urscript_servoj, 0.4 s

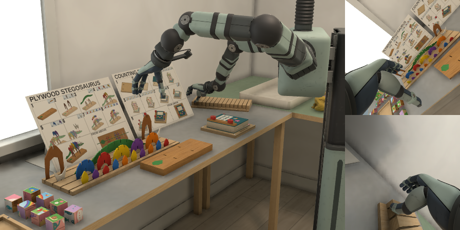R joints 88 31 -20 61 -7 42 16, 570 -611 50, 44 -29 -85, 71 -47 53, 47, tips 11 11 104, 18 70 105, 4 70 105, -10 72 102. L joints 148 61 37 92 50 -22 -79, 530 371 325, 0 1 -100, -91 41 1, 81, tips 13 10 103, 18 -89 104, 3 -89 105, -11 -90 102. Torso joints 748. Base. Camera 151 1756 694, 21 -93 -30, -98 -22 0
servoj([1.5359, 0.5425, -0.3542, 1.0617, -0.1219, 0.7323, 0.2872]) # right
rq_move(107) # right
set_thumb([0.011, 0.011, 0.104]) # right
set_index([0.018, 0.070, 0.105]) # right
set_middle([0.004, 0.070, 0.105]) # right
set_ring([-0.010, 0.072, 0.102]) # right
servoj([2.5790, 1.0625, 0.6439, 1.6096, 0.8724, -0.3845, -1.3758]) # left
rq_move(0) # left
set_thumb([0.013, 0.010, 0.103]) # left
set_index([0.018, -0.089, 0.104]) # left
set_middle([0.003, -0.089, 0.105]) # left
set_ring([-0.011, -0.090, 0.102]) # left
set_torso([0.748])
set_base([0.000, 0.000, 0.0000])

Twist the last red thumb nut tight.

servoj([1.6581, 0.5226, -0.4209, 1.1799, -0.1537, 0.7429, 0.2600]) # right
rq_move(98) # right
set_thumb([0.012, 0.008, 0.105]) # right
set_index([0.018, 0.070, 0.106]) # right
set_base([0.000, 0.000, -0.0002])
